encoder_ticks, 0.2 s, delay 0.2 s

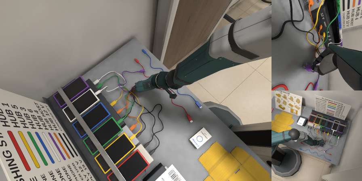R joints -34 74 89 -29 -44, 578 340 20, 46 -19 -87, 37 93 0, 0, tips 16 39 123, 17 54 124, 7 45 63. Torso joints 815. Base. Camera 373 502 719, 27 -16 -95, -64 -77 -5
1656,2888,3064,1714,1550,0,16,39,123,17,54,124,7,45,63,815,0,0,2048

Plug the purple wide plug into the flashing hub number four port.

1656,2890,3061,1714,1550,8,15,30,124,15,62,125,6,44,74,814,0,0,2048
